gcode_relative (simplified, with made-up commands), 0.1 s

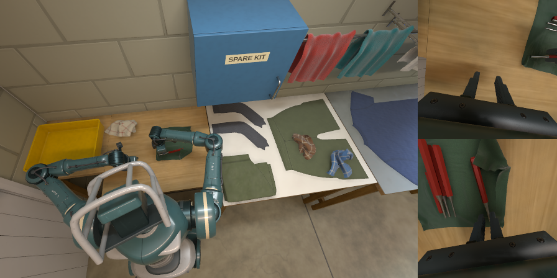R 457 7 49, 1 1 -100, -98 -19 -1, 12. L 364 167 93, 26 1 -97, 1 -100 -1, 34. Base. Camera -56 -201 1080, 49 -6 -87, -9 -100 2

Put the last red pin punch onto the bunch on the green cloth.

G4 P0
